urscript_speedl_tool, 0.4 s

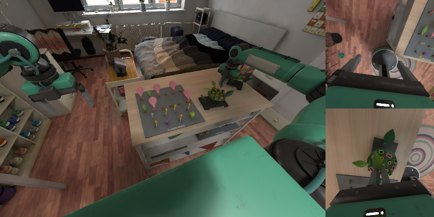R 398 445 590, -1 100 0, 58 0 -82, 11. L -330 306 264, 0 100 0, 93 0 36, 110. Base. Camera 1449, 1 76 65, 100 -1 0

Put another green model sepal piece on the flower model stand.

speedl(in_tool([0.066, 0.027, 0.046, 0.01, 0.01, 0.21]), a=5) # right
rq_move(237) # right
speedl(in_tool([0.000, 0.000, 0.000, 0.00, 0.00, 0.00]), a=5) # left
rq_move(0) # left
set_base([0.000, 0.000, 0.000])
